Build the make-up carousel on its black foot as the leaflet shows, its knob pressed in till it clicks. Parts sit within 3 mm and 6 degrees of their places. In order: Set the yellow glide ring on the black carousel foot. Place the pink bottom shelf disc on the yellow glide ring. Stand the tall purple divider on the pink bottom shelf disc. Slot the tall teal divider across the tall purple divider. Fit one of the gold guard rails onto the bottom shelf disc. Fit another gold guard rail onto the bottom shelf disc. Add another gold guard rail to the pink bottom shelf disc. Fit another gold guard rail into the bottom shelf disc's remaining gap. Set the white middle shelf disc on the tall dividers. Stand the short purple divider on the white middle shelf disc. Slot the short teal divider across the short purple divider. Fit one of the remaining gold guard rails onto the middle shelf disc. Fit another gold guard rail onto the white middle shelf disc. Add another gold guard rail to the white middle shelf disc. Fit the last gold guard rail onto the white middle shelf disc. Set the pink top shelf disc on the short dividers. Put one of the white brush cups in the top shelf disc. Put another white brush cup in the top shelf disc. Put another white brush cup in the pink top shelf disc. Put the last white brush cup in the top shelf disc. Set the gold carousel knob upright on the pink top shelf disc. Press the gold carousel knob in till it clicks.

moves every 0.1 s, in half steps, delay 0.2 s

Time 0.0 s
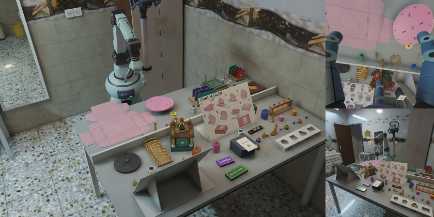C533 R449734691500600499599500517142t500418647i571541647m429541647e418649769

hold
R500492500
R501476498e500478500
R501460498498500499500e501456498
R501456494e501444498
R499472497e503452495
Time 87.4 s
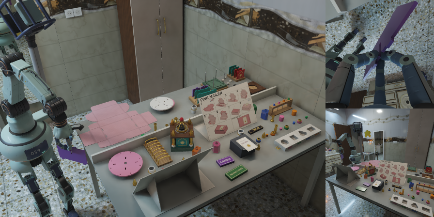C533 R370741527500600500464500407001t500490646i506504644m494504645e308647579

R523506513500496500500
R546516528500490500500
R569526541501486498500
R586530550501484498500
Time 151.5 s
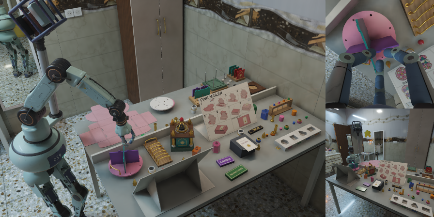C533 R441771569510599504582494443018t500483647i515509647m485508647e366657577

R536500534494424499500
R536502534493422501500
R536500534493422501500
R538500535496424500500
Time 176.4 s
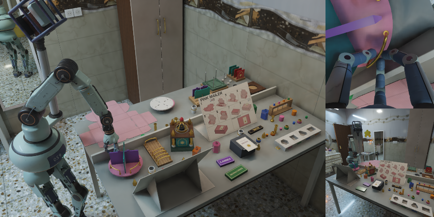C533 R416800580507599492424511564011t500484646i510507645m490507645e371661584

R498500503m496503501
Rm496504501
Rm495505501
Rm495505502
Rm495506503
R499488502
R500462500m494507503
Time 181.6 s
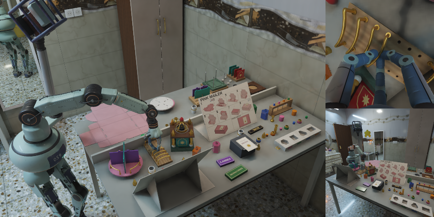C533 R481803590511597478457525587004t500488647i507506646m493506647e396706596

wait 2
R502476501i492491494m508492494
R502446501502502501500
R500418500502504501500
R498400499499510502500
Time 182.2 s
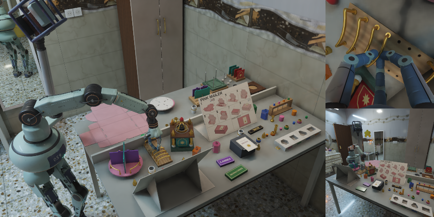C533 R482802590511597478457525587003t500488647i506505647m494505647e396705596

R488390498499526502500
R473390494501542503500
R455404491501556503500
R436430487498564503500t500512494i493491494m508491494
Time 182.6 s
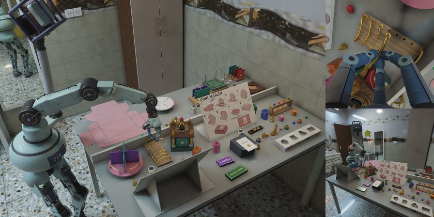C533 R480781590508597477467525591003t500488648i506505646m493505646e393695596

R429456488495568504500
R429478488495568504500
R436500487493560505500
R445514488493552505500
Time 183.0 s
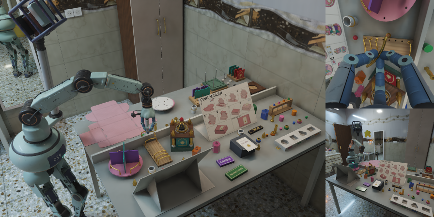C533 R467764587496597475511525596003t500488648i506505646m493505646e387681595

R453520490494544503500i494491495m507491494
R458518493492538502500
R466514495493530501500
R475512495495522502500
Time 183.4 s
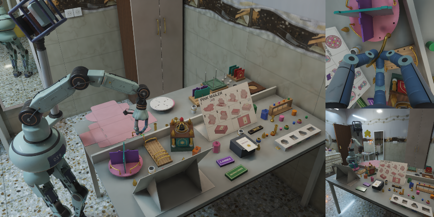C533 R455766584484595475547530583003t500488648i506505646m493505646e384676593

R488506498499512502500
R497502498
hold
hold
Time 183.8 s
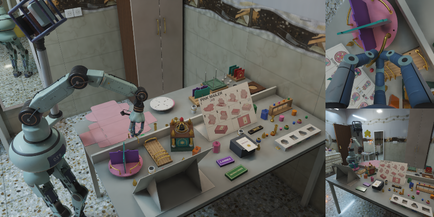C533 R449768583479594475561533572003t500488648i506505646m493504646e383675592

R497524501501498503500t500513493i495491495m506491495
R496548500502496505500
R498560499
R501564498
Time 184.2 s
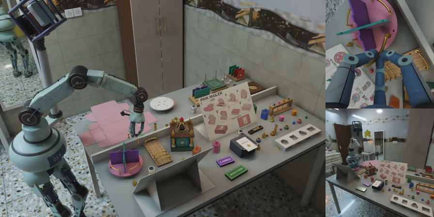C533 R449770583478594475560533573003t500488648i506504646m493504646e383676592

R498566499
R498564499
R500558500
R502548501
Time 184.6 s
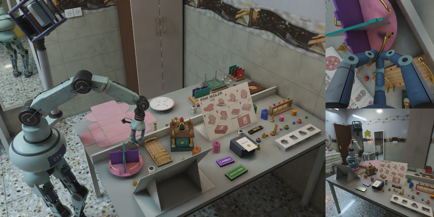C533 R448784583476594475559534574003t500488647i506504646m493504646e388683592

R500536500
R500524500
R500512500
hold
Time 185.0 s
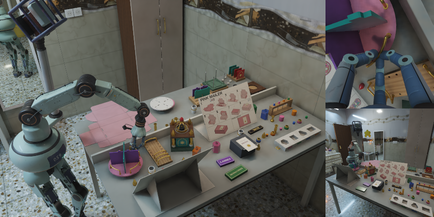C533 R448795583477594475559534574003t500488647i506504646m493504646e391689593

hold
R500502500499502502500
R500504500499504502500
hold
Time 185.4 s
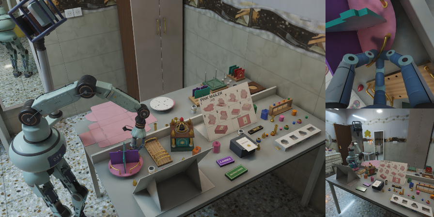C533 R448797583477594475559534574003t500488647i506504646m493504646e391690593

Rt500514493i496491496m505491495
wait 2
R500502500
R500504500
R500506500
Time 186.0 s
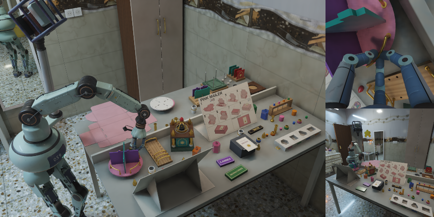C533 R448797583476594475560535573003t500488647i506504646m493504646e391691593

R500508500
R500508500
R500506500
R500506500
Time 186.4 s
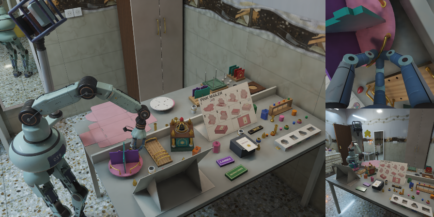C533 R448799583476594475560535573003t500488647i506504646m493504646e392692593

R500506500
R500506500
hold
R500500500
